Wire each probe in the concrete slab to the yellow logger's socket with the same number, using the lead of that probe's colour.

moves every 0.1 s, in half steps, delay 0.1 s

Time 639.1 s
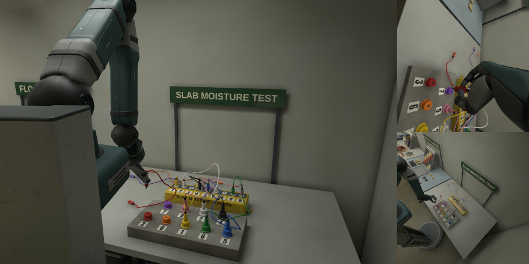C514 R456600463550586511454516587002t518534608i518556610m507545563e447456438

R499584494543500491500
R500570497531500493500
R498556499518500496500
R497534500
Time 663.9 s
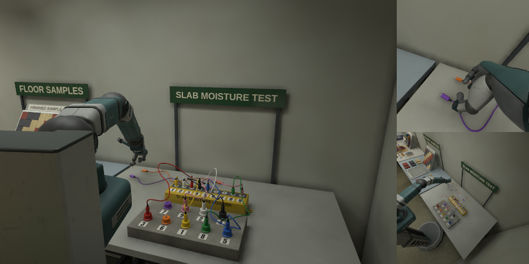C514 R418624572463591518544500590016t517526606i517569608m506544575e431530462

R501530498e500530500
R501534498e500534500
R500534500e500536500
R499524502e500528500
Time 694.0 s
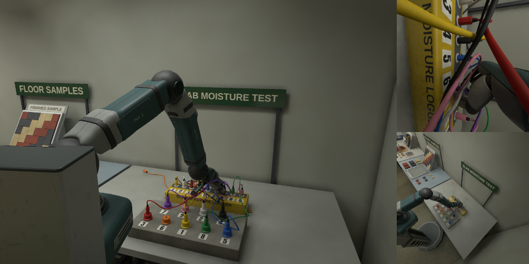C514 R531627508569572512487496599002t517534607i518557611m507545562e479510440

Rt501504495i501497493m500498507
Rt500493499i499510497m499499507
Rt501491499i499512497m499499508
R501500498501500498500t501489501i499513499m500500503
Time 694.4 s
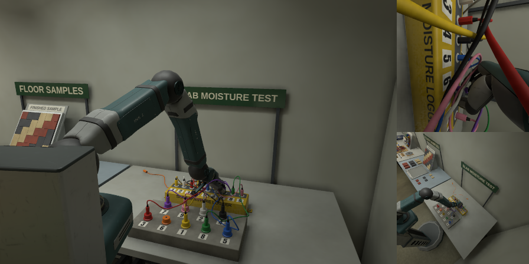C514 R531628508568572512487496599005t517532606i518561607m506543569e479510441

Rt500494501i499509500m500500502
Rt500499500i499506499m500500503
R500498497i500503500
R478480503498496499500i500501500
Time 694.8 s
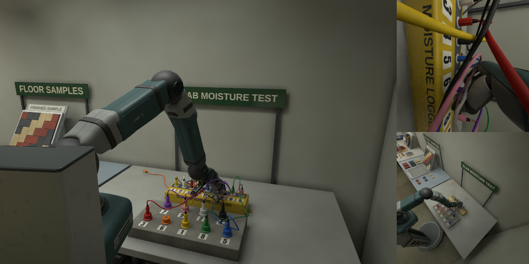C514 R531627508569572512487495599019t517524607i517572607m506543572e479510441

R455454508500492500500i500499501
R453424511505498507500i500496501
R462400516510506516500
R465392526517514526500
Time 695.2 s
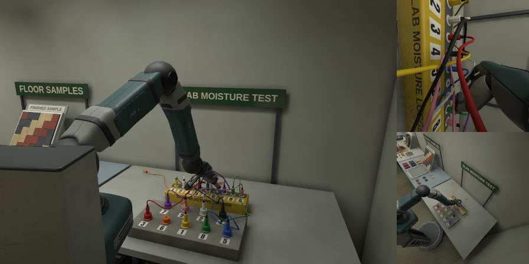C514 R522615510566574516485492599017t517525606i517571608m506543575e471497437

R459396536520518533500i500498500
R447408548522518537500
R437422557523518539500
R431438563524516541500
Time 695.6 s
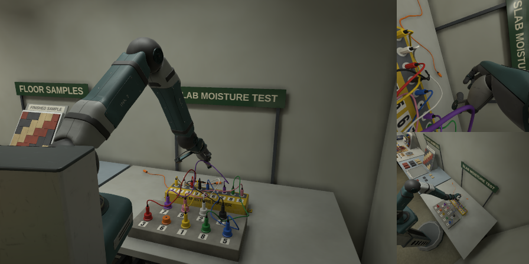C514 R513597517551584519499478598016t517526606i517569608m506543575e465487431

R424452568522516543500
R418470573521516544500
R415482576521514544500
R414494575519514543500
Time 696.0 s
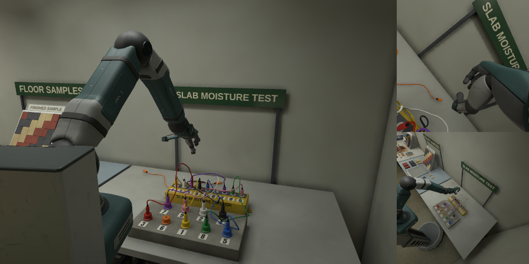C514 R496586532525592529520466592015t517526606i517569608m506543575e458484431

R412504576518514545500
R412514576515514545500
R412522576514512544500
R411528575512512543500
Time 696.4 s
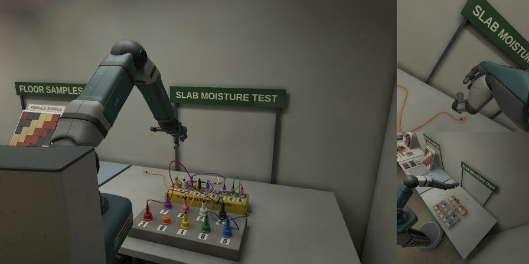C514 R477587548498592540541465584015t517526606i517569608m506543575e452490439

R412534573512512543500
R415540573512512543500
R416544571511512541500
R416546571509512540500
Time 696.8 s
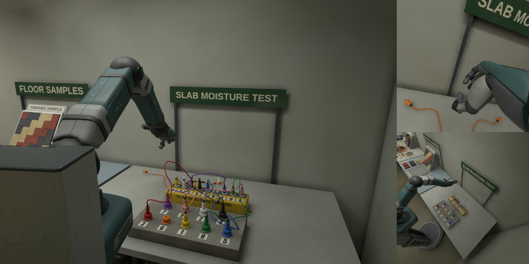C514 R458593564473584548558474577015t517526606i517569608m506543575e447502449

R420550570506512541500
R429550561506512538500
R441548550505510532500
R457544535505508527500
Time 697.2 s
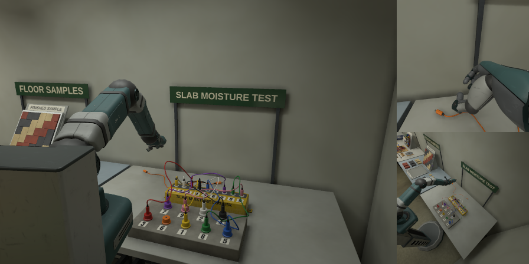C514 R440603579454571554570491571015t517526606i517569608m506543575e440519457

R471538523504508521500
R487522513
R498508503502502504500
hold
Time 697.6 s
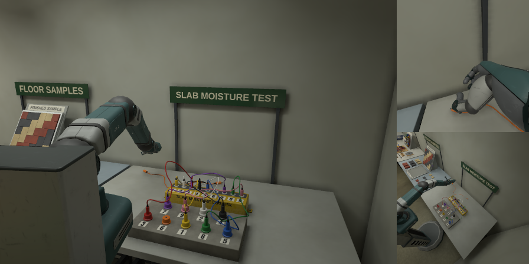C514 R432611585447562558574500567015t517526606i517569608m506543575e438531460

hold
R502498501
hold
R500504500
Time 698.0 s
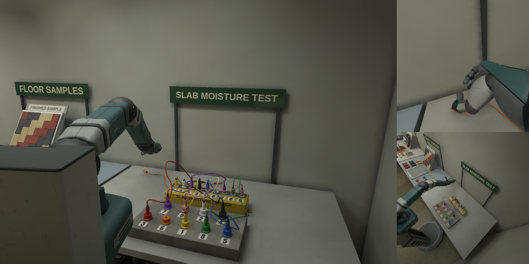C514 R432611585447561559575500567015t517526606i517569608m506543575e438531460

R500516500e500516500
R500530500e500530500
R500544500e500542500
R500548500e500546500
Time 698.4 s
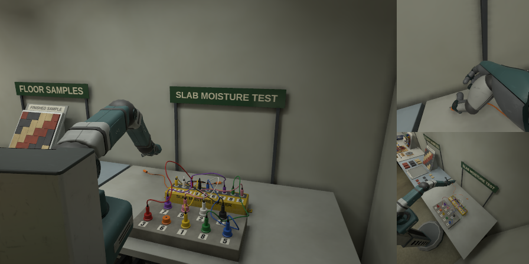C514 R432614585447561559574500567015t517526606i517569608m506543575e438535461

R500546500e500546500
R500544500e500544500
R500540500e500540500
R501538498e500536500
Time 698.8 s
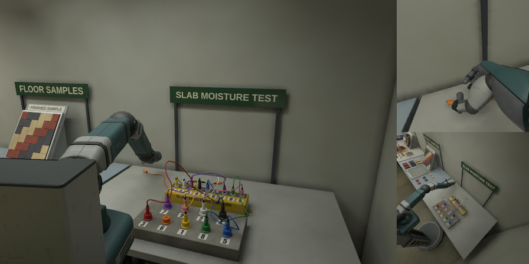C514 R432624585447561559574500567015t517526606i517569608m506543575e438544461

R501534498e500534500
R500538500e500538500
R500536500e500536500
R500526500e501528498
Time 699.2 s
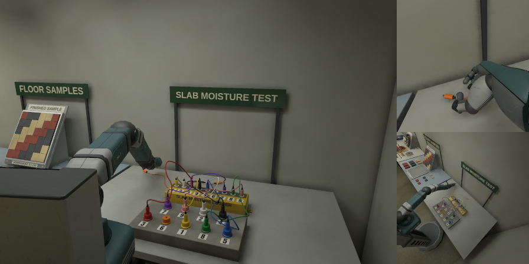C514 R432632585447561559574500567015t517526606i517569608m506543575e438553461

R500510500e500514497
hold
hold
hold
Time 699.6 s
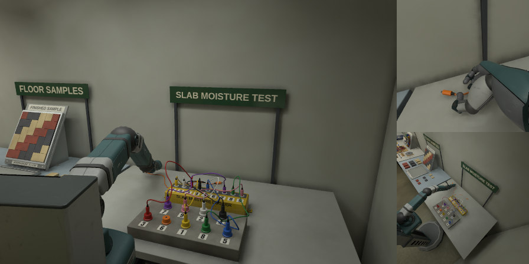C514 R432636585447561559574500567015t517526606i517569608m506543575e438556460

hold
R486504517500498500500
R471510533500496500500
R466518537500496500500
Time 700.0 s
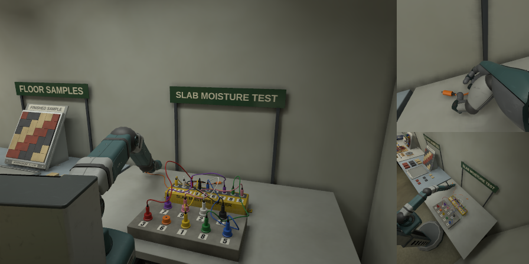C514 R430636587447561558574500567015t517526606i517569608m506543575e436562461

R470518535500496500500
R476518527501496498500
R482522519
R490520510
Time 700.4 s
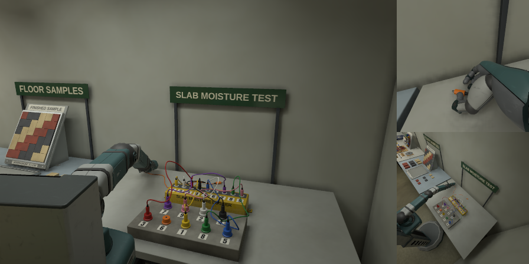C514 R425640593445562556572500570015t517526606i517569608m506543575e434573462

R496516505502500501500
R499510502
Rm500501500
hold
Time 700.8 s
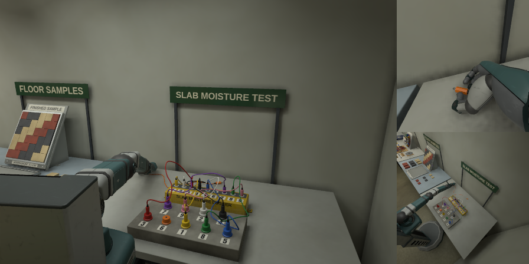C514 R423643595445561556571500570015t517526606i517569608m506543575e434582461

Rt500504500i500495500
hold
Rt500504500
Rt500503500i500495500
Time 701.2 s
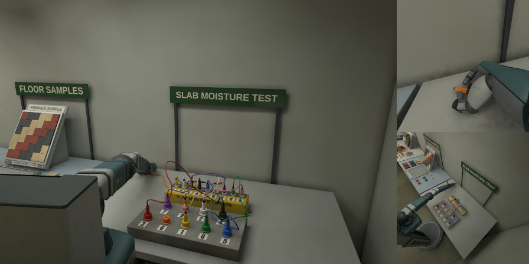C514 R423643595445561557571500570012t517528606i517565608m506544574e434582461

Ri500495500
Rt500502500i500495500
Rt500499500i501495500
Rt500497500i501495500
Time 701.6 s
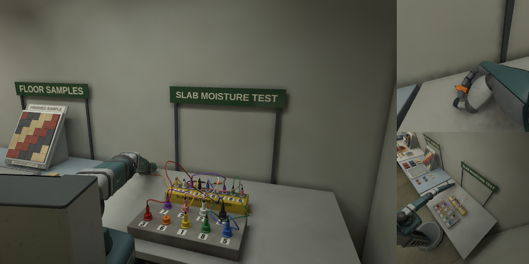C514 R423643595445561557571500570006t517531606i518560608m506544574e434582461

Ri501495500
Ri500495500
Ri500495499
Rt500503499i500498498m500500499
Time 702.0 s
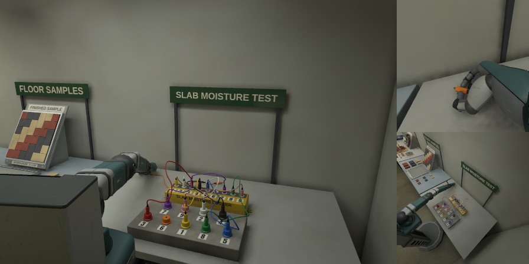C514 R423643595445561557571500570007t517528606i519555608m506544574e434582461

Rm500500497
Rt500504499
Ri500498499m500500497
Rm500500497
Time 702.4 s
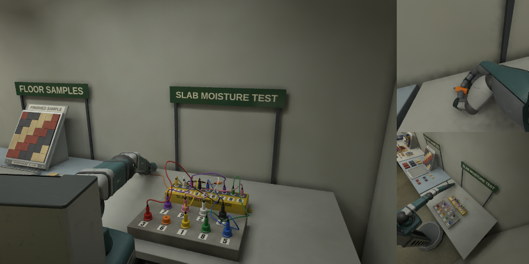C514 R423643595445561557571500570005t518530606i519555608m506544572e434582461

hold
hold
hold
hold
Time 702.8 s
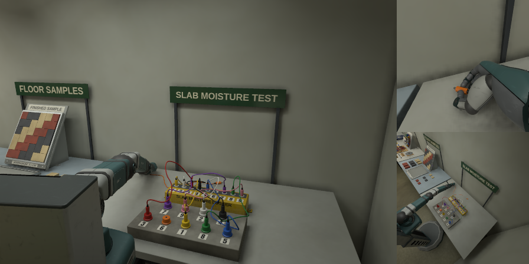C514 R423643595445561557571500570004t518531606i519555608m506544569e434582461

R502502501
hold
hold
Ri501496498m500500498
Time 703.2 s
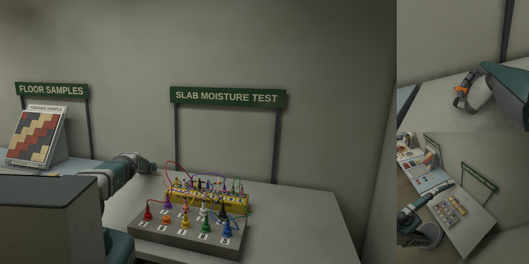C514 R423643595445561557571500570004t518531606i519555608m506544569e434583461

hold
Rt500508497i502491495
Rt501517492i503483489
Rt502525485i505477481m500500498
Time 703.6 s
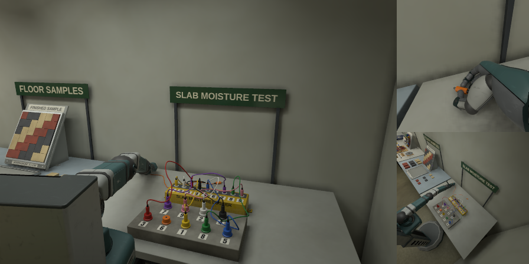C514 R423643595445561557571500570003t518532607i519555609m506545567e434583461

Rt502524484i505476480m500500497
Rt503525483i506474478
Rm500500498
Ri507473477m500500498
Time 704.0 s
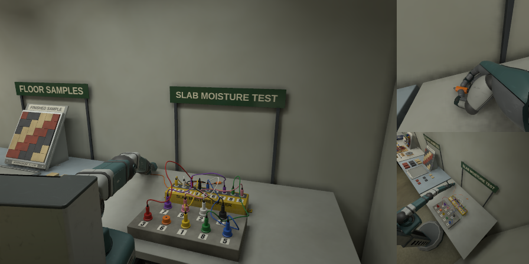C514 R423643595445561557572500570002t518533607i518556610m506545564e434583461

hold
hold
R499500502
R499494502e498496499
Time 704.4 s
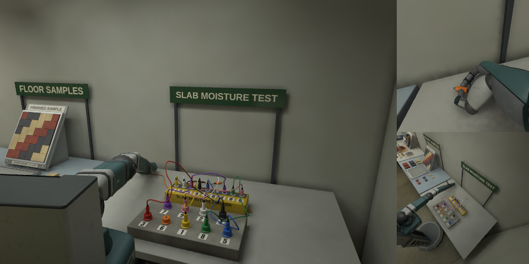C514 R423643595445561557572500570002t518533607i518556610m506545563e434583461

R497484500t503523484i507473477e500484500
R498470499t502519487i506476480m500501499e500470500
R501460498t501515490i505479484m500501498e500460500
R501452498t501511493i504483488e500452500
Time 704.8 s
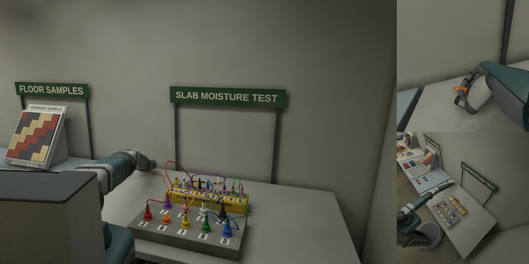C514 R423637595445561557571500570002t518534607i518556610m506545562e434577461

R500446500e500442503
R500448500t501510493m500500501e499444502
R500456500e500454500
R500462500e500462500
